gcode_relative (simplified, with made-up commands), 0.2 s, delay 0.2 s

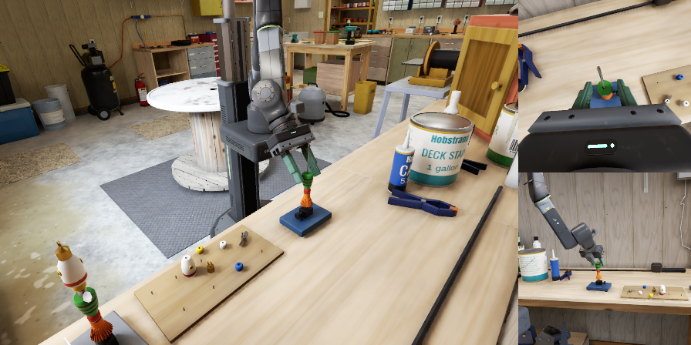R 563 -229 144, 67 1 -75, 1 -100 0, 46. Camera 1022 -670 495, -74 48 -48, 56 82 -4

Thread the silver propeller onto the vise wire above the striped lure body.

G91 G1 X-20.8 Y-12.3 Z-3.3 A0.9 B4.2 C-4.3 S26.9
